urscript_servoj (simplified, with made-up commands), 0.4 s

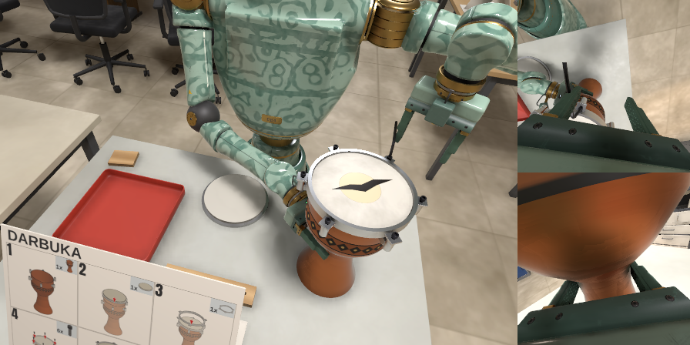R joints 32 -6 -63 75 -37 -15 -116, 482 225 129, 63 77 -11, 77 -63 -1, 82. L joints 95 75 -66 128 153 -135 -99, 363 329 338, 0 0 -100, 41 91 0, 79. Torso joints 296. Base. Camera 894 114 732, -68 -13 -72, -24 97 5
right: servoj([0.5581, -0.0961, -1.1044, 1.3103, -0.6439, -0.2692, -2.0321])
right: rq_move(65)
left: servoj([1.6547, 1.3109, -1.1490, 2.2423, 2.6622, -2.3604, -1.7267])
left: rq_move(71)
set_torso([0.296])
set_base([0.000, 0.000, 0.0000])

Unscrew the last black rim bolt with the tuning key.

right: servoj([0.5577, -0.0967, -1.1062, 1.3135, -0.6419, -0.2747, -2.0328])
right: rq_move(88)
left: servoj([1.6964, 1.0184, -1.2144, 2.1064, 2.6305, -2.3729, -1.5640])
set_base([0.000, 0.000, 0.0004])
